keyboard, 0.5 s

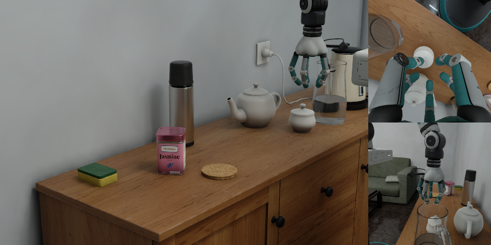R 402 444 1938, 0 100 0, -92 0 -39, 50, tips 0 -33 146, 31 -10 146, 19 26 146, -19 27 146, -31 -10 147. Camera 621, 0 29 96, 100 1 0

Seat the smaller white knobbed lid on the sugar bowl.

esc
